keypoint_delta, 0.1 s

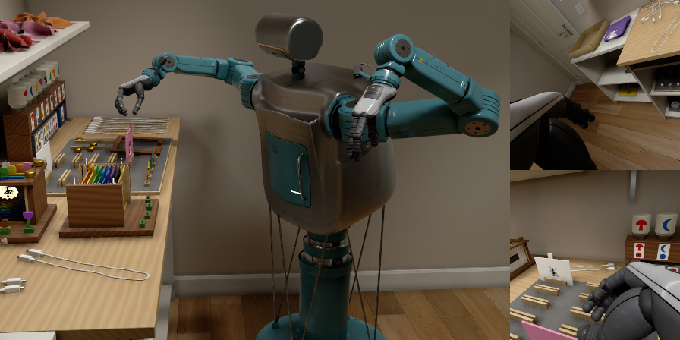R -397 468 2144, 4 71 -70, -100 0 -5, 15, tips 15 32 124, 24 62 125, 7 62 125. L 239 392 1434, 0 100 0, 52 0 85, 96, tips 15 12 123, 21 -106 124, 4 -106 125. Base. Camera 638, 0 30 96, 100 -1 0

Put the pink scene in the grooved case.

R500510500504500500495500500t500500500i500500500m500500500 L500500500 B500500500
